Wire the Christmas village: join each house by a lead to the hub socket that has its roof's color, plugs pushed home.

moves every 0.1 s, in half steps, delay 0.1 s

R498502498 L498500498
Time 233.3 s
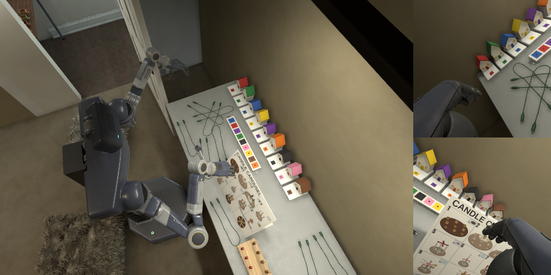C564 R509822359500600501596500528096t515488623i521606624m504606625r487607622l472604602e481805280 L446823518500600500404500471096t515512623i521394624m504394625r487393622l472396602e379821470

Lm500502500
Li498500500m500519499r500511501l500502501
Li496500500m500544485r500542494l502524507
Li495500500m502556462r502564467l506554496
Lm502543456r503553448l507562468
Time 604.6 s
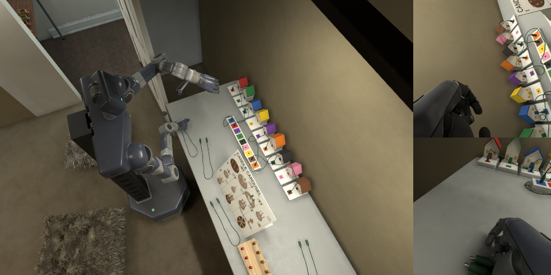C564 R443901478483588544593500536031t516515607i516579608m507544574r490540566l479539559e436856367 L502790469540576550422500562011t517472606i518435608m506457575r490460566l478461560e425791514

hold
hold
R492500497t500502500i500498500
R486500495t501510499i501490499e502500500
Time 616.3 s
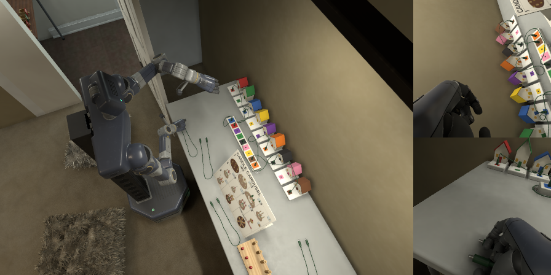C564 R439902476480588543589498545027t516518608i516576607m506544574r490541566l478539560e434857364 L501790469540576551422500562011t517472606i518435608m506457575r490460566l478461560e425791514

R508512501t499497499i497514501
R510510501t500499499i498508501
R510506503i499502501
R508504501i499498500
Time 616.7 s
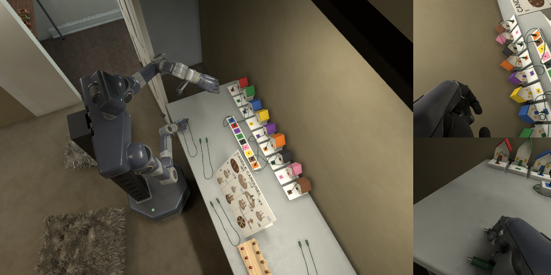C564 R441903477480588543589499545036t515515607i515589608m506544574r490541566l478539560e435856365 L502790469540576550422500562011t517472606i518435608m506457575r490460566l478461560e425791514

R506502502i500496500
R504494500i500494500
R500486498i500494500
R498488498i500494500
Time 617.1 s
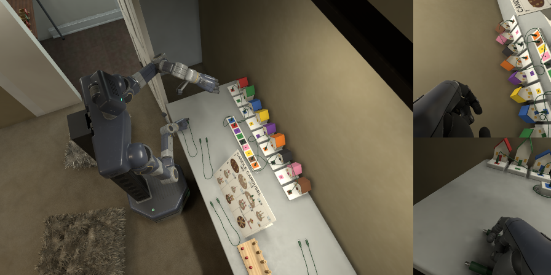C564 R442901477479588542590500544033t515515607i515583608m506544574r490541566l478539560e436856365 L502790469540576550422500562011t517472606i518435608m506457575r490460566l478461560e425791514

Ri500496499
R498500498i500497499
hold
Ri500499500
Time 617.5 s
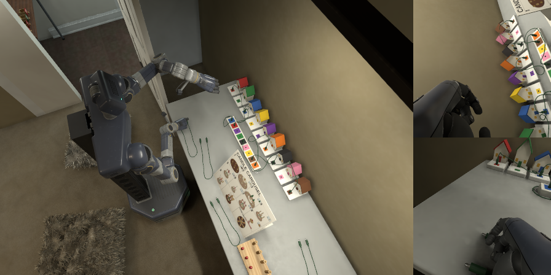C564 R441900477479588542590500545031t515515607i516579607m506544574r490541566l478539560e436856365 L502790469540576550422500562011t517472606i518435608m506457575r490460566l478461560e425791514

hold
R498502498t501504499i501495500
R494502494t502512499i502488500
R487500493
R485500491t500502500i500499500
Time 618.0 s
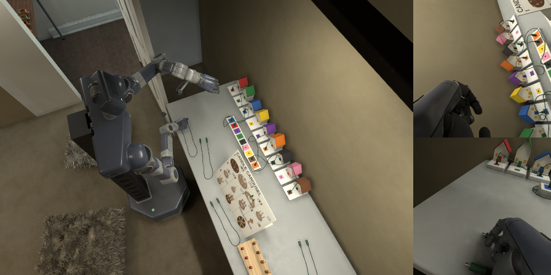C564 R441900477479588542590500545020t517522606i517571608m506544574r490541566l478539560e435856364 L502790469540576550422500562011t517472606i518435608m506457575r490460566l478461560e425791514

R485502493t500501499i500499499m500500498r500500499l501500499
R492504495t500501500i500498500m499500500r500499500l501500500
R496506496t500497500i500497500
R498512498t500500499i501494499m500500499r500500499l500500499
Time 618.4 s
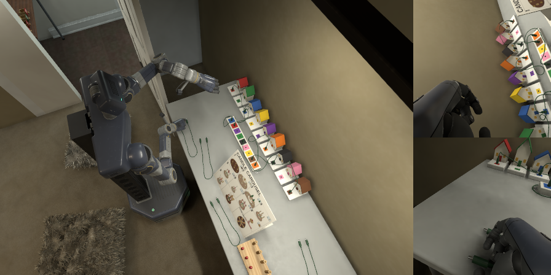C564 R438900476479588542590500544015t517526606i517568607m506544573r490540566l479539559e433857363 L502790469540576550422500562011t517472606i518435608m506457575r490460566l478461560e425791514

R498516498t500501500i500499500m500500501r500500501l500500501
R500516498t500505499i500498499m500500499r500500499l500500499
R500514500t500503501i499501501m500500501r500500501l500500501
R500510500t500501500i500498500
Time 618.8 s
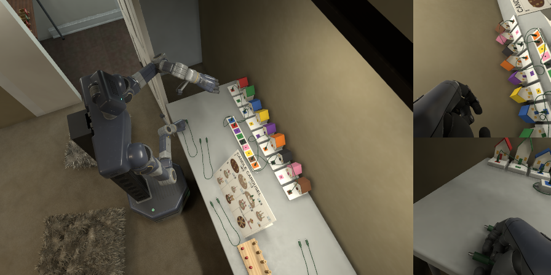C564 R438903476479588542590500545013t517527606i518565607m506544573r490540566l479539559e433857364 L502790469540576550422500562011t517472606i518435608m506457575r490460566l478461560e425791514

Rt501502499i501496499m500500499r500500499l500500499
R500504498t500505498i501493497m500500497r500500497l501500497
Rt500501500i500502500m500500501r500500501l501500500
Rt500503502i500498502r500500501
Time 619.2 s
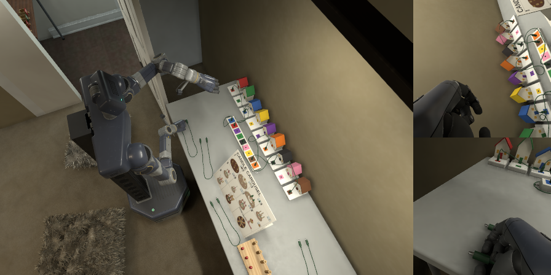C564 R438904476479588542590500545007t517530604i518561606m506544572r490540564l479539558e433857364 L502790469540576550422500562011t517472606i518435608m506457575r490460566l478461560e425791514

Rt500502502i500498502r500500502l500500502
Rt500503501
Rt500504500i500495500
Rt500504500i501495500
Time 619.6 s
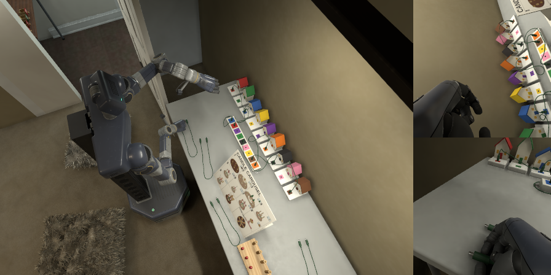C564 R438904476479588542590500545004t518532606i518560608m506543574r490540566l479539559e433857364 L502790469540576550422500562011t517472606i518435608m506457575r490460566l478461560e425791514

R500506498
Rt500500499i500499499
R498506498t500502498i500497497m500500497r500500498l500500498
Rt500505497i501495496r500500497l501500497
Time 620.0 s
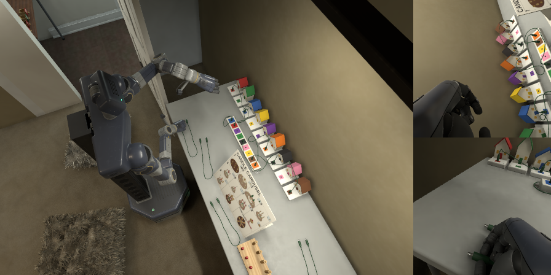C564 R439904476479588542590500545002t518534606i519558608m506544574r490540566l479539559e433857364 L502790469540576550422500562011t517472606i518435608m506457575r490460566l478461560e425791514

Rm500500497
Rt500506498i501494498m500500497r500500497l501501497
Rm500500497r500500497
Rm500500497l500500498
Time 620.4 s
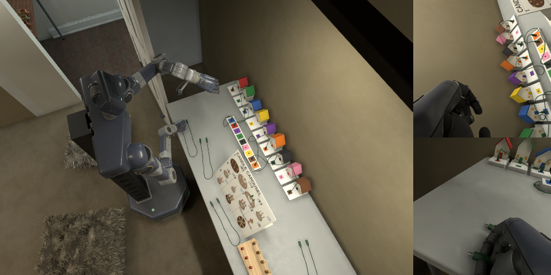C564 R438904476479588542590500545001t518535605i519557607m506544570r490540562l479540556e433857364 L502790469540576550422500562011t517472606i518435608m506457575r490460566l478461560e425791514

R498506498m500500497r500500497l500500498
hold
Rm500500497r500501497l500501498
hold
Rm500500497r500501498l500501498
hold
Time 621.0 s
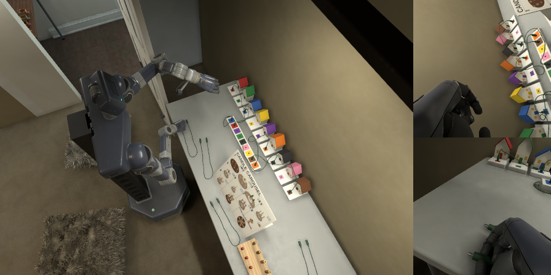C564 R438904476479588542590500545000t518535605i519557607m506544565r490541558l478541552e433857364 L502790469540576550422500562011t517472606i518435608m506457575r490460566l478461560e425791514

R500500498
R504474496498500500500m500501499r500501499l500501499
R517444491496500496500t500505498i501495498
R549428482491500489500t500503499i500497499
